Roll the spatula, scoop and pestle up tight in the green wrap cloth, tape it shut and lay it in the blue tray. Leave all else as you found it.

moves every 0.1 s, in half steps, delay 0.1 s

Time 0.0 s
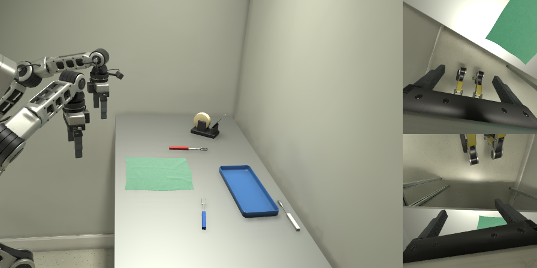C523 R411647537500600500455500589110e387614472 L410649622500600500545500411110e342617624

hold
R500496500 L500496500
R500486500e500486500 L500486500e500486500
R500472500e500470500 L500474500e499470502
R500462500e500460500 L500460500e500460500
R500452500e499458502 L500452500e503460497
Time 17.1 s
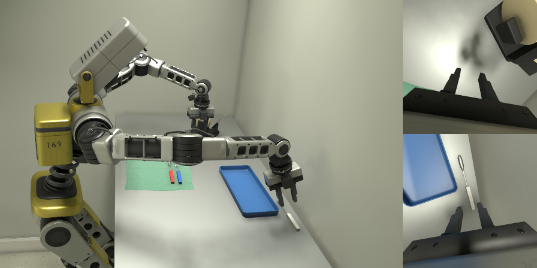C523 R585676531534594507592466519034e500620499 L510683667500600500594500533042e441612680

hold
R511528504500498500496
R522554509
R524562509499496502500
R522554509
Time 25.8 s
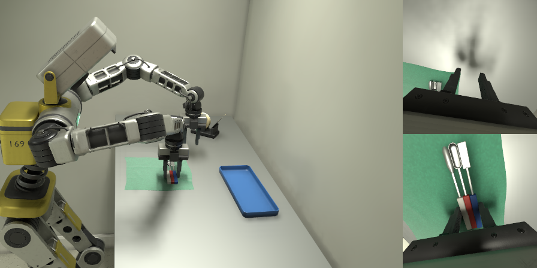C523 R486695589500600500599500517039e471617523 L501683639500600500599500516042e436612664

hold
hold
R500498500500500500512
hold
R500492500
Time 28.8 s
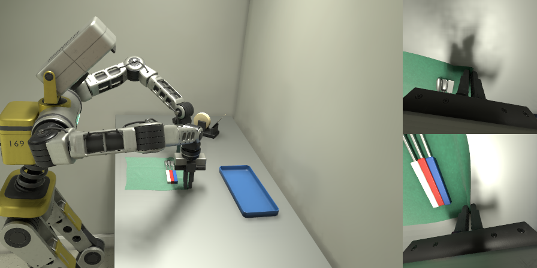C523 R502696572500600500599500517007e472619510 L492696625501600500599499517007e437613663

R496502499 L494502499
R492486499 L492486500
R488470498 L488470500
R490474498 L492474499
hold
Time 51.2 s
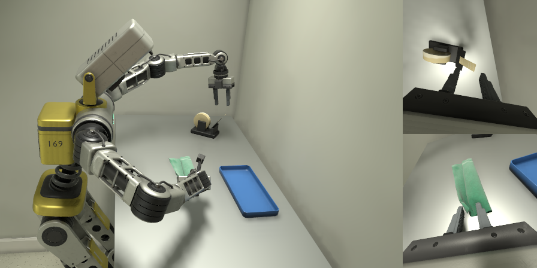C523 R503692572486556582599500517029e479642465 L535655692516598493591483463045e457613679

hold
hold
R496486499492500499514 L480510474502494502497
R492470500484500497500 L461520448501488504500
R487468502472498495500 L451526436501486504500
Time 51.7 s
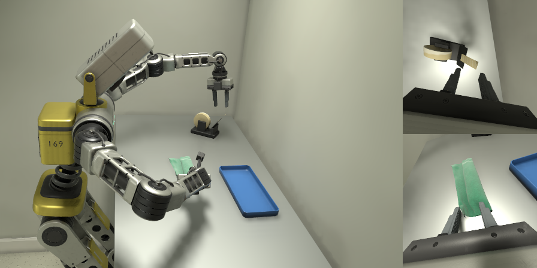C523 R503690572486559579599500517043e480640465 L532657688515599495593484466042e454613681

R488480500457498492500e528424534 L446530427501484504500e452490530
R490488498447500492500 L445532423501482506500e459488521
R491490496443502491500 L443530422501482506500e471492515
R493490497443502489500 L443532422501482506500e478496510
R493488497443500489500 L443532422499482506500e482496507
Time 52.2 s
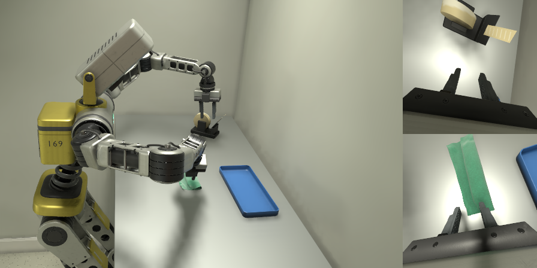C523 R499685572492589546599500517043e487621476 L517665667511599499598489481042e442610688

R491484494443500489500 L443530422499482506500
R491482494443500491500 L443532422499482506500
R493488497454500494500 L443532422499482506500
R496494499478500496500 L443532422499482508500
L443530422499482508500
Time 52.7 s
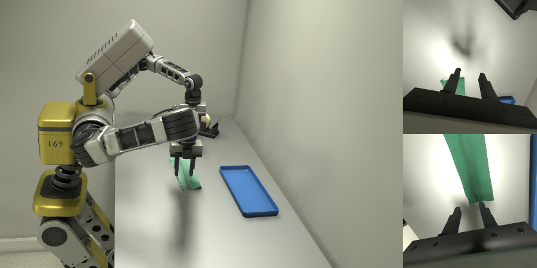C523 R497681571500600499599500517043e493603503 L499675644505600500600495500042e441609688

L446530421499482506500e522486480
L445530423499482506500e527482475
L443530422499482506500
L456524441499486504500
L479512472
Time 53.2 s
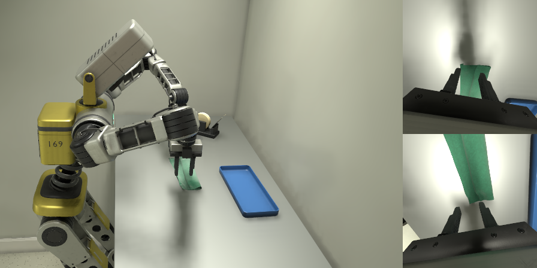C523 R497681570500600500599500517043e493603502 L486682624501600500599499515042e447606683

hold
hold
hold
R494526499 L492522500
R488550498 L482542499
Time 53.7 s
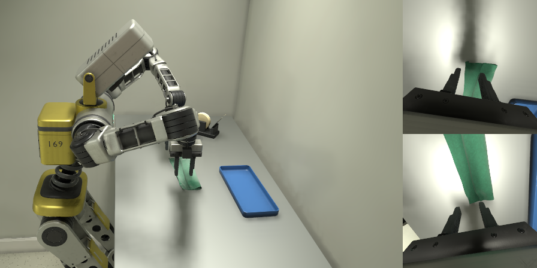C523 R497683570500600500599500517043e493604503 L484685623501600500599499517042e449606682

R486556497 L482546499
R488548498e508514510 L486540497
R494538499e506510509 L490536498
R500528500e507510507 L498530500
R506516501 L506518501
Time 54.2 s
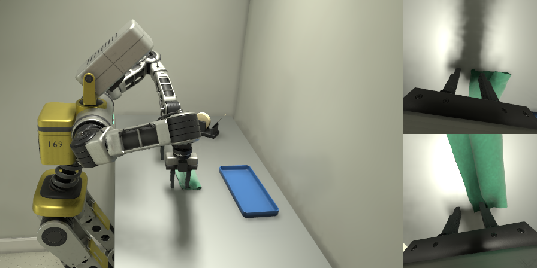C523 R495695570500600500599500517043e495607505 L480695622500600500599500517042e452610682

R512506500500500500488 L512506502500500502488
R516504501 L513504505500500502500
R516504501500500502486 L515504505500500502484
R514504501 L516504503
R512504502500500502491 L512504502500500500491
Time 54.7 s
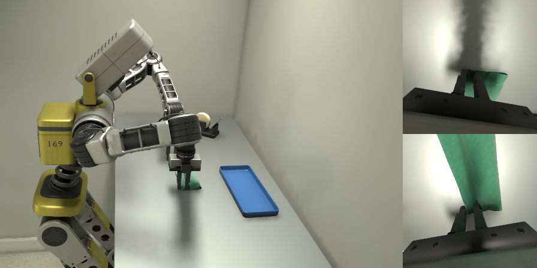C523 R498696570500600500599500517017e496609505 L484696623500600500599500517017e453611681

R512504502500500500491 L510504502500500500491
R508504501500500500495 L507504503500500500495
hold
R504502499 L504502503
R504494499 L504492501
